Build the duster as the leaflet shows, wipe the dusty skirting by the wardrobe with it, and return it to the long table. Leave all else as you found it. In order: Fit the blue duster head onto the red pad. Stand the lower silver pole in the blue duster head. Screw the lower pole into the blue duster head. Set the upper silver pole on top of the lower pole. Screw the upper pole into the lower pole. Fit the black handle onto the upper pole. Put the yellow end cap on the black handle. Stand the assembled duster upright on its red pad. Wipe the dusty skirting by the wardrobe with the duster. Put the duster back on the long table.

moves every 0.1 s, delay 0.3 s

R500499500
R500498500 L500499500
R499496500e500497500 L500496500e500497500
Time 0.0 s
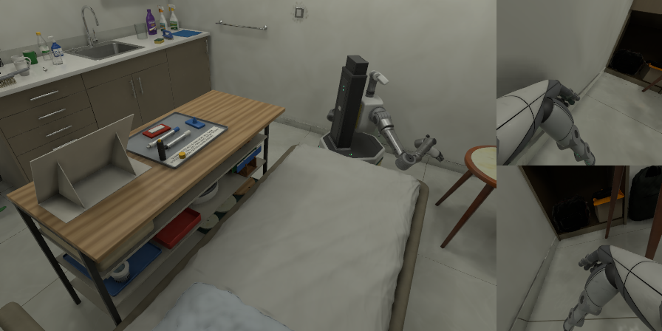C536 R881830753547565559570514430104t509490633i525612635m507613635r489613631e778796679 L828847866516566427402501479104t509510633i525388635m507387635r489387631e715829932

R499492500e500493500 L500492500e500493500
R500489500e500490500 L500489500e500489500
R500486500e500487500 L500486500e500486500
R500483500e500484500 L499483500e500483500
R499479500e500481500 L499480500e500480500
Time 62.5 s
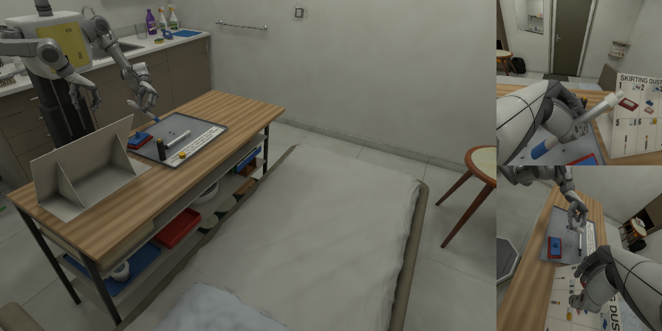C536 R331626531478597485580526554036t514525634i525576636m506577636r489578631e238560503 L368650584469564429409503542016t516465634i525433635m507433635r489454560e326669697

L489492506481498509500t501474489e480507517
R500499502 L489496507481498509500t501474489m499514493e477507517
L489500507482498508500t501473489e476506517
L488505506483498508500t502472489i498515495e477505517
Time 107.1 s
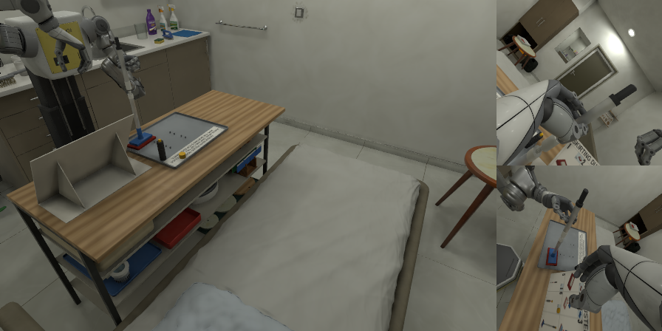C536 R332587531479597486580526554034t514525634i525575635m507576635r489576631e237537510 L359602586498500400400501502015t516465634i526434635m508434635r489454560e323670690

Lt501474490
Lt501474490
Lt501474490
L499500501t501474490
Lt501474490e504498503
L500501502t501474490e508497507
L500503503t501474490e509497509
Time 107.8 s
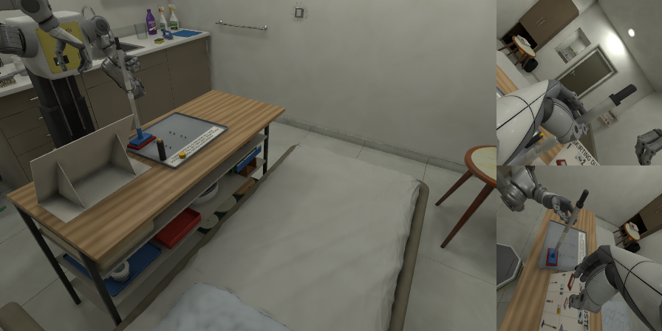C536 R331587531479597486580526554034t514525634i525575635m507576635r489576631e237536510 L358602585498500400400501502015t516465634i526434635m508434635r489454560e322670690

L500504502499500501500t501474490e508498509
L500505502499502501500t501474490
L500505502500503500500t501474490
L500504502500504500500t501474490
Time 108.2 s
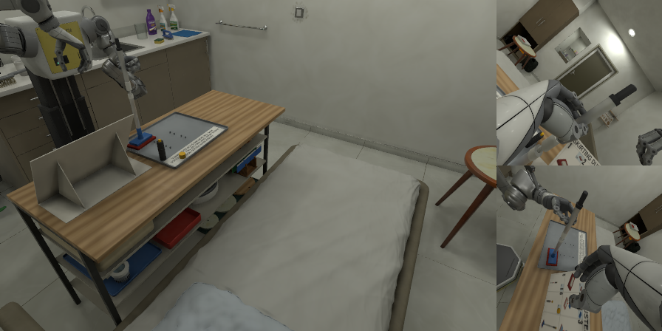C536 R331587531479597486580526554034t514525634i525575635m507576635r489576631e237536510 L359603586498500400400500502015t516465634i526434635m508434635r489454560e325670693

L500503502500504500500t501474490
L500503501500503500500t501474490
L501503501500502500500t501474490
Lt501474490
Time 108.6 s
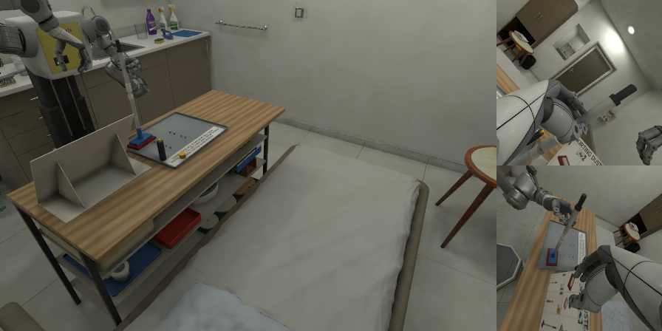C536 R331587531479597486580526554034t514525634i525575635m507576635r489576631e237536510 L359605586493499400400500507015t516465634i526434635m508434635r489454560e327669697

L500503501t501474490
Lt501474490
Lt501474490
R500498502500499500500i500501500m500501500r500501500 Lt500482494i498508498m499510496
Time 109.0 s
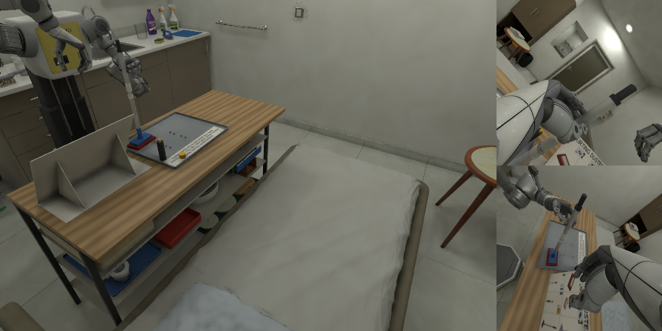C536 R331587531479597486580526554034t514525634i525575635m507576635r489576631e237536510 L359605586491499400400500509015t516465634i526434635m508434635r489454560e328669699

R500494502500495500500 Lt500495498i499502499m500503499
R500488504500490500500 Lt500501500i500499500m500499500
R502480508500483500500i500501500
R504473512499478500500 L500502502t500501500i500499500
R506471517499474500500 L500502507m500499500
R507473522500472500500e528491510 L500505512t500503500i500497500m500497500
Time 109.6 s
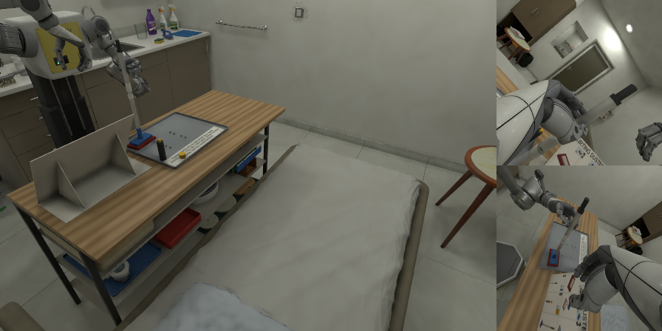C536 R332584532480597484574526562035t514525634i525576635m507577635r489577631e240536510 L359605586491499400400500509019t516467634i526432635m508432636r489454560e328669699

R510476526500471500500 L500515520t499507500i500493500m500492500r500501504
R511479529500472500500 L501526526501500500500t499507500i500493500r500503506
R512483530500472501500 L502538524504501499500m499495500r500503507e483502542
R512486530500472501500 L502546517507502499500t500497501i499503501m499504500r500501508e488498540
